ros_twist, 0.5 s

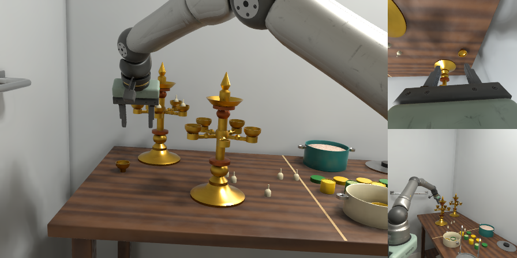R 776 28 169, 35 -29 -89, 63 78 -1, 58. Base. Camera -4 566 376, 71 -67 -23, -68 -73 5

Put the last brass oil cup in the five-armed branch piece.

twist: {linear: {x: 0.155, y: -0.029, z: -0.150}, angular: {x: -0.03, y: -0.07, z: 0.50}}
gripper: {position: 0.058}
cmd_vel: {linear: {x: 0.000, y: 0.000}, angular: {z: 0.000}}
